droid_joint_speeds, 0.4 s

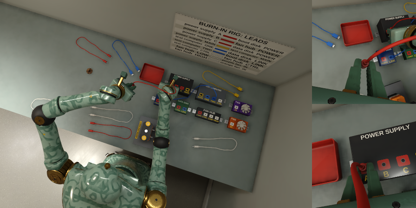R joints 76 -9 -8 70 37 -122 52, 742 -139 90, 55 -2 -83, -1 -100 2, 11. L joints 146 21 -105 86 128 -78 61, 617 41 275, 51 -24 -82, -42 -91 0, 11. Torso joints 193. Base. Camera 385 -153 1272, 18 5 -98, 31 -95 1

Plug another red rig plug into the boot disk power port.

[-0.01, 0.02, -0.02, -0.03, -0.01, 0.07, -0.02, 1.00, 0.00, 0.00, 0.00, -0.01, 0.00, 0.00, -0.01, 1.00, -0.001, 0.000, 0.000, 0.000]
